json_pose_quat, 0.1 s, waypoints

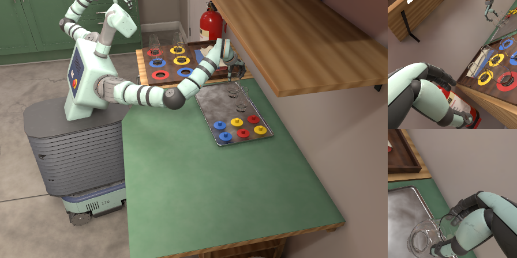R 701 -372 127, 0 0 -100, 99 17 0, 41, tips 13 4 105, 18 57 105, 3 57 105. L 396 387 222, 34 -25 -91, -73 53 -42, 52, tips 13 -7 105, 18 -71 106, 4 -72 106. Base. Camera 3 -1502 943, 30 70 -65, 92 -40 0
{"right": {"position": [0.701, -0.372, 0.127], "rotation": [0.001, 0.644, 0.765, 0.000], "gripper": 0.041, "thumb": [0.013, 0.004, 0.105], "index": [0.018, 0.057, 0.105], "middle": [0.003, 0.057, 0.105]}, "left": {"position": [0.396, 0.387, 0.222], "rotation": [0.098, -0.442, 0.870, -0.193], "gripper": 0.052, "thumb": [0.013, -0.007, 0.105], "index": [0.018, -0.071, 0.106], "middle": [0.004, -0.072, 0.106]}, "base": [0.000, 0.000, 0.000]}

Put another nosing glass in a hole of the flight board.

{"right": {"position": [0.701, -0.372, 0.137], "gripper": 0.026, "thumb": [0.014, 0.017, 0.105], "index": [0.018, 0.049, 0.103], "middle": [0.004, 0.053, 0.104]}, "left": {"rotation": [0.099, -0.443, 0.870, -0.192], "index": [0.018, -0.072, 0.106]}}
